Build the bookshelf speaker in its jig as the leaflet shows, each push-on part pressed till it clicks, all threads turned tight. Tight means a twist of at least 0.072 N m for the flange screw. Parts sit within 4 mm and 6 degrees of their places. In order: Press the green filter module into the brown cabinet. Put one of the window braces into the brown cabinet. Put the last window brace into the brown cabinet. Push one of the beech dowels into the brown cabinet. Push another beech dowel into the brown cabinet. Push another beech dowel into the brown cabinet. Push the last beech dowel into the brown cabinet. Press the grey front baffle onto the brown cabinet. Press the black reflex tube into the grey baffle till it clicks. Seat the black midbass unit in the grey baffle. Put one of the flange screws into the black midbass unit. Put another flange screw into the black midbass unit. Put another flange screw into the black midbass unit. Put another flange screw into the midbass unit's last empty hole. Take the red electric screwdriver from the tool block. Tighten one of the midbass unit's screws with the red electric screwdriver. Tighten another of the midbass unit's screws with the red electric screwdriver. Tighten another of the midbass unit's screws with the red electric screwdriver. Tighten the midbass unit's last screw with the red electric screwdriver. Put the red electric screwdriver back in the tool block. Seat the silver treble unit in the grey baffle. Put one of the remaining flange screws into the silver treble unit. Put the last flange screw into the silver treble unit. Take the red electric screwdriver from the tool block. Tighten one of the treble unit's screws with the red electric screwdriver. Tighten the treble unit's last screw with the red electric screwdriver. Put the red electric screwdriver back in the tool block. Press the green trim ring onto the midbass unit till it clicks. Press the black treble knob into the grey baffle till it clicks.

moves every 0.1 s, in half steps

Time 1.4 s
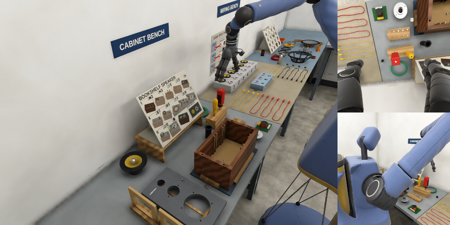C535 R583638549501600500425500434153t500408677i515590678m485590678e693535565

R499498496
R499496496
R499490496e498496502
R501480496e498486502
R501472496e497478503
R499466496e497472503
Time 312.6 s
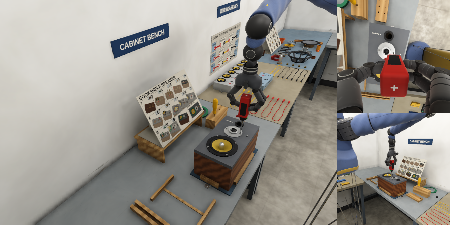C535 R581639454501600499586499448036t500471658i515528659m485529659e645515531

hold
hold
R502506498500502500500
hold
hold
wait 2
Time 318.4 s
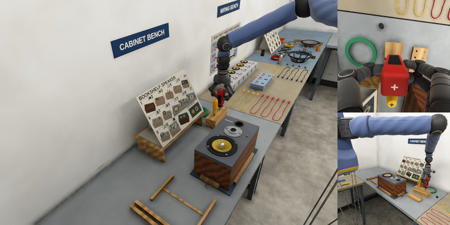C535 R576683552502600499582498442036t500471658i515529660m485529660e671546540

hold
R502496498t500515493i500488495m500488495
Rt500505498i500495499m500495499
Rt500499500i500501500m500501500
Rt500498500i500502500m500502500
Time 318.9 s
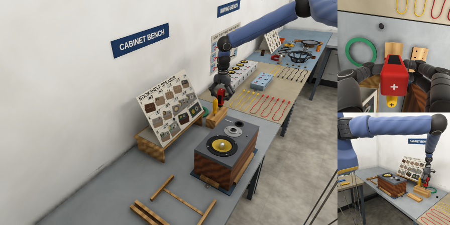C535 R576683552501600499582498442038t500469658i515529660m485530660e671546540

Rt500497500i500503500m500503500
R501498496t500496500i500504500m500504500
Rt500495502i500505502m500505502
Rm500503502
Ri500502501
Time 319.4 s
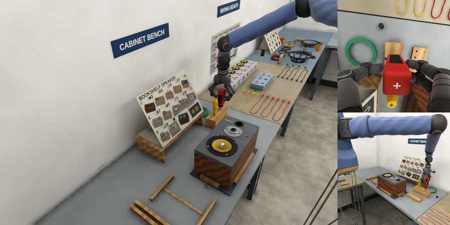C535 R576683552501600499582498442050t500463660i515536662m485536662e671546540

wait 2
Rt500498502i500502502m500502502
Rt500486512i500514511m500514511
Rt500472517i500534517m500534517
Rt500456513i500543513m500543513
Rt500462505i500536505m500536505
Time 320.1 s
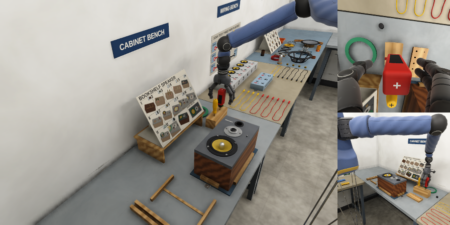C535 R576683552501600499582498442130t500424679i515577679m485577680e671546540

Rt500477499m500519499
Rt500490498i500508499m500508499
hold
hold
R497472495
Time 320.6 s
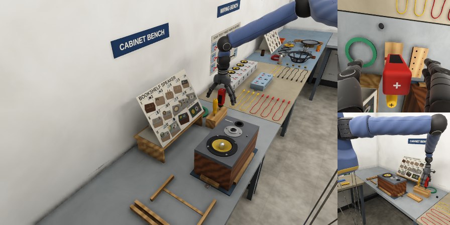C535 R576682552502600499582498442153t500408677i515590678m485590678e671546540

R489446492
R469434480
R446436470
R425448467e428476492
R412462471
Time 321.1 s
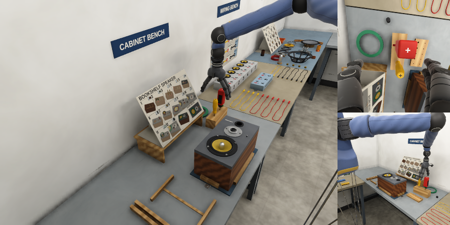C535 R563668546501600499582499442153t500407677i515590678m485590678e664540539

R422476481
R440484494502500500500
R456488509
R458490519
R455494539500500502500
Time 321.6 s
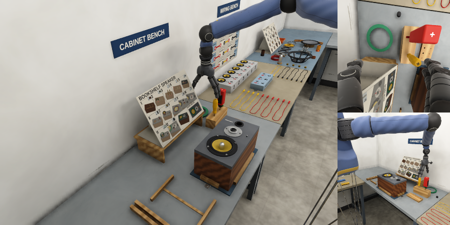C535 R548665548501600499582499442153t500407677i515590678m485590678e649538536

R453504559e440506486
R463524573
R477544577
R492568570504500503500
R499586555
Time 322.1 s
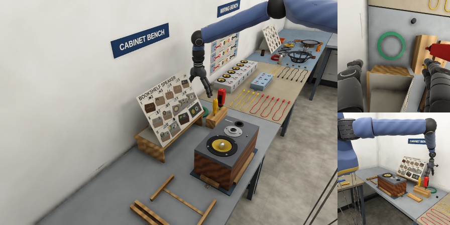C535 R540675566501600499582498442153t500407677i515590678m485590678e635544533

R504598537
R502600525
R504602515
R503598507e462570483
R502580500e464558484
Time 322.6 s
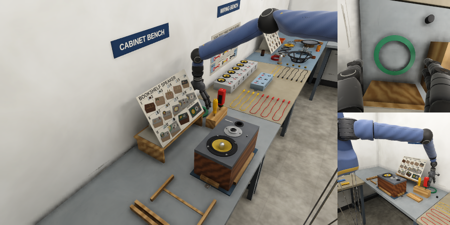C535 R540702573501600499582499442153t500407677i515590678m485590678e626561530

R502560498
R503532496
hold
hold
R503496496
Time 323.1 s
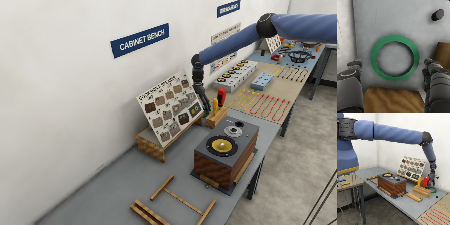C535 R540711573500600500582500442153t500407677i515590678m485590678e624565529

R503500496
R505514497
R505526495
R505532495
R505528497
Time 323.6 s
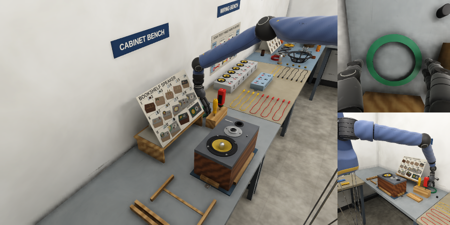C535 R541717573500600500582500442153t500407677i515590678m485590678e623569528

R503516496
hold
hold
Rt500505500i500496500m500496500
Rm500495500
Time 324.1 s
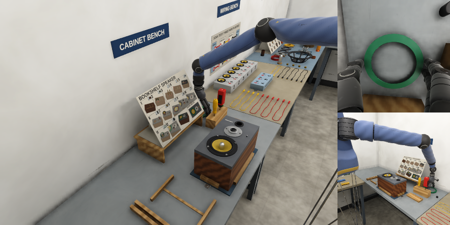C535 R541718573500600500582500442153t500411677i515588678m485588679e623571528

Rt500504500i500496500
Rt500504500i500496500m500496500
Rt500499500i500500499m500496500
Rt500504501i500497501m500497501
Rt500515505i500489504m500490504
Rt500526506i500481505m500482505
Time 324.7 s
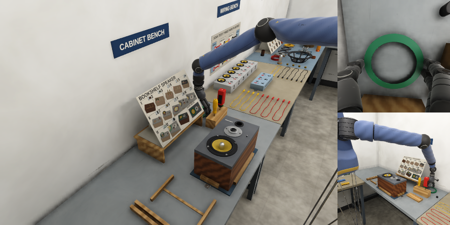C535 R541719573500600500582500442150t500412677i515585678m485585678e623571528

Rt500528506i500478505m500479505
Ri500478505m500478504
Rt500527505
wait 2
R500476498
R502452498
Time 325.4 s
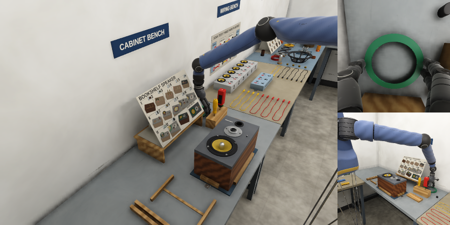C535 R541716573500600500582500442147t500414678i515584679m485584679e624570528

R506424501
R510404504
R510390504
R512386502e516442511
R511386498
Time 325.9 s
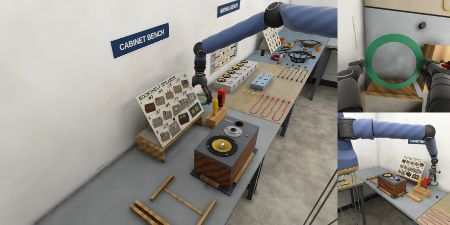C535 R543690574499600501582501442147t500414678i515584679m485584679e633554533

R507386493
R506384491
R510386488e514444500
R520396477e526448502
R534410465
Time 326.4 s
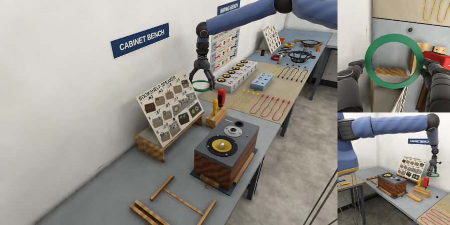C535 R547662571499600501582501442147t500414678i515584679m485584679e643538535

R551434450
R566458434
R576480426
R579490420e577506511
R576496414e572508508
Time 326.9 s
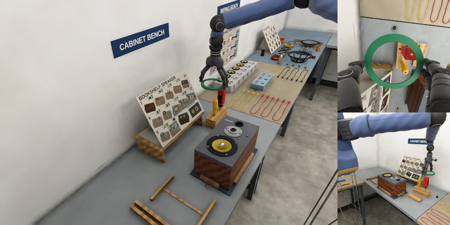C535 R565654553499600501582501442147t500414678i515584679m485584679e666534539

R569498406e564506505
R556502400498502498500e550508503
R541502393e530508501
R523504388e508508501
R509504386496502499500e490506500
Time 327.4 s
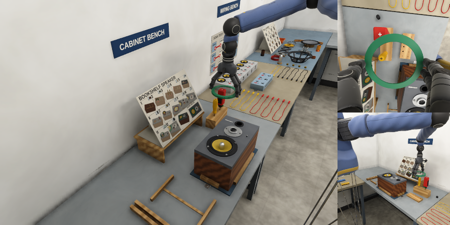C535 R576655527499600501581501441147t500414678i515584679m485584679e678535539

R502506383e478504500
R498506384e466502498
R496506384498502500500e460500499
R496506384e454500498
R493504385e442498494
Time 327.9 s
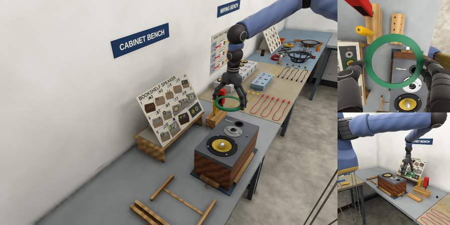C535 R575657497499600501580501440147t500414678i515584679m485584679e668534539

R489508387
R479508387498502500500
R472510390e409502484
R466510393e402500479
R461510394e399504475
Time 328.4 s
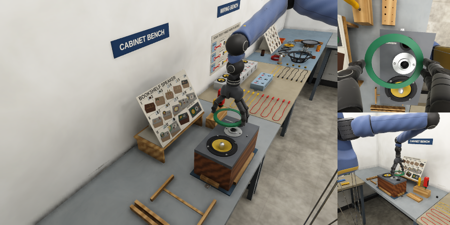C535 R569660471500600501579501439147t500414678i515584679m485584679e644534535

R459512394e398508470
R457512393e395508464
R457510395e396512458
R460510400e404514457
R468516415e421518462
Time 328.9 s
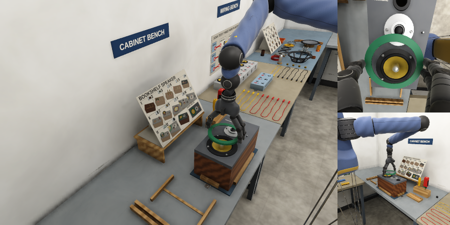C535 R557664444500600501579500439147t500414678i515584679m485584679e614535523

R476520437e442522470
R488528465e472526487
R498536486e492532499
R503524496e503522505
hold
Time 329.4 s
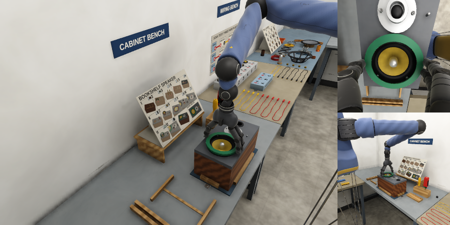C535 R554672435500600500579500439147t500414678i515584679m485584679e604541519

R501496496500502500500i500479504m500478505
R501498496500502500500
hold
hold
hold
R502498498
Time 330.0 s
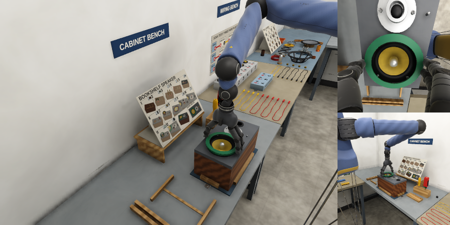C535 R554672435500600500579500438147t500414678i515584678m485584679e604541519

hold
hold
hold
R498500498
R498502498
R498508498
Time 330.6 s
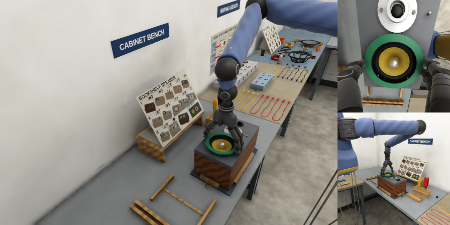C535 R554672435500600500579500438147t500414678i515584678m485584679e604541519

R500512498
hold
R500500498
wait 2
Rt500520504i500485504m500483504
Rt500507502i500495502m500494502
Rt500499500i500501500m500501500
Rt500498500i500502500m500502500
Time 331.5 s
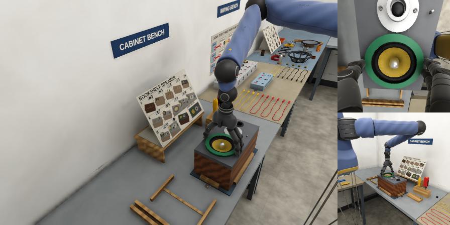C535 R553674435500600500579500438151t500413677i515586678m485586678e604543519

Rt500497500i500503500m500503500
Rt500497500i500503500
R503498496
Rm500501500
Rt500499500m500502500
Ri500501500
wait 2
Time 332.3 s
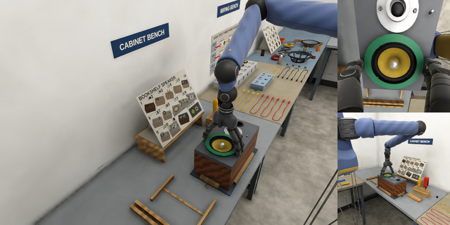C535 R554674435500600500579500438153t500408677i515591678m485591678e604543519

R501486496
R503476496
R503472496
R503476496
hold
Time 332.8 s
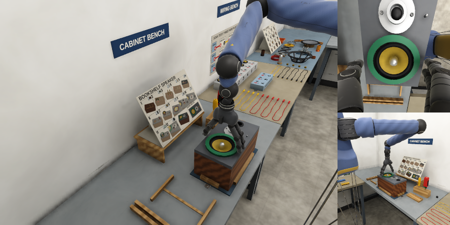C535 R554669435500600500579500438153t500408677i515591678m485590678e605540519

R500494498
Rt500504500i500495500m500496500
Rt500512500i500487501m500488500
Ri500488500
Rt500509499i500489499m500490499
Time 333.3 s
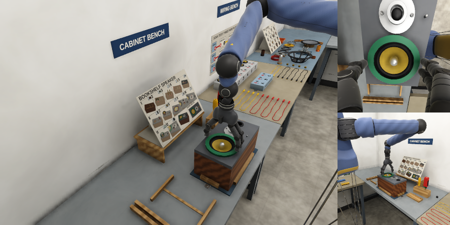C535 R554669435500600500579500438138t500419677i515579679m485580679e605540519

Rt500507499i500490499m500490499
Rt500506500i500496500m500491500
Rt500506500i500495500m500495500
Rt500498501
Rt500508502i500487501m500490501
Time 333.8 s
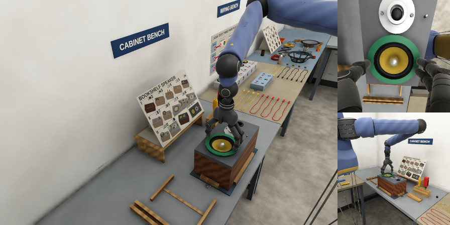C535 R554669435500600500579500438120t500426677i515568678m485569678e605540519

Rt500503499i500499500m500499500
Rt500502499i500501500m500501500
Rt500499499i500505500
R503498496
R501504496
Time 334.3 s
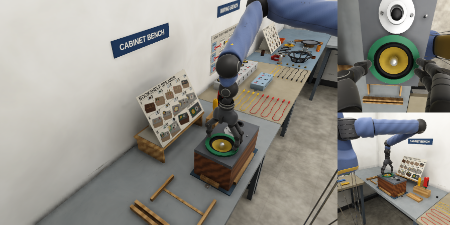C535 R554669435500600500579500438115t500430677i515568679m485567678e605540519

R501512496
R501516496
R502514498
R502518498e500510500
R503522496i500499500
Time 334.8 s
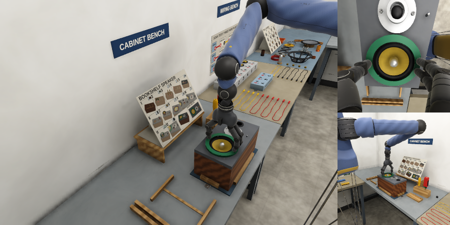C535 R554671435501600499579499439116t500430677i515569678m485568678e604541519

R503522496t500501499
Rm500501500
R503508496
R505494497t500502501
R505482497m500500501
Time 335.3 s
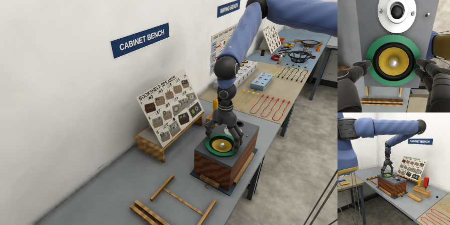C535 R554671435501600499579498438116t500430676i515568678m485569678e604541519

R503474496
R503478494
Rt500499500
R500496498
hold
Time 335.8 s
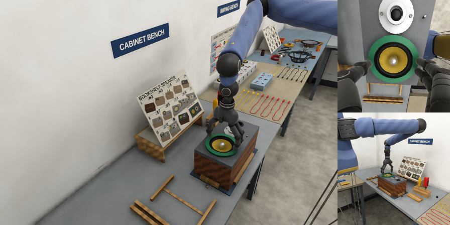C535 R554668435500600500579500438115t500431677i515568678m485568678e605539519

hold
hold
R504474499t500508500i500491500m500493500
R507454505t500512500i500488500m500489500
R521450522i500488500m500489500e543468520
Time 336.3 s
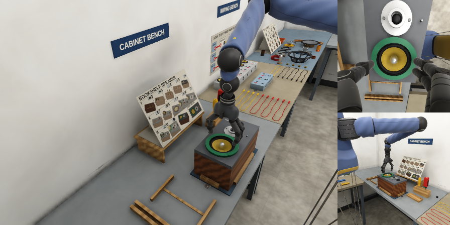C535 R555662437500600500579500438098t500439677i515558678m485560678e607536520

R535464543t500506500i500488500m500489500e566476532
R548482565t500504500i500488500m500489500e590492544
R558500579t500505500i500488500m500488500e607508551
R560514585t500507500i500488500m500488500e612518547
R558520585t500509500i500488500m500488500e611522541
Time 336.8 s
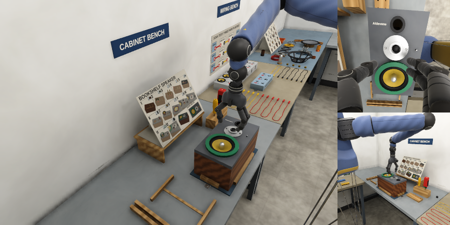C535 R569661457499600500579500438072t500448677i515541678m485543678e631534531

R558524585t500511500i500488500m500488500e612524535
R556522585t500512500i500488500m500488500e616524532
R556522587t500512500i500488500m500487500e615524526
R554522588t500512500i500495500m500494500e610524519
R553524590t500512500i500496500m500494500e611524515
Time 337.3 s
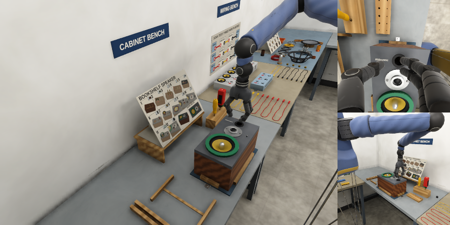C535 R582667478500600499579500439040t500465677i515526678m485527678e661539539

R552524590t500502499i500497499m500497499e608524510
R549524592t500510497i500489497m500488497e601522505
R547524591t500503500i500499500m500499500
R543522593t500510498i500495499m500494499
R541522594t500499501i500504501m500504501
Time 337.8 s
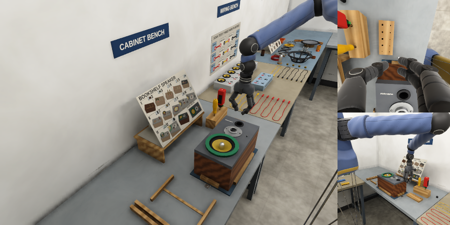C535 R595674503500600499579500438023t500475675i515520677m485521677e687545540

R536522596t500500501m500503501e562512494
R534522597i500504501e556512493
R528522598e550526494
R526522600
R519520601
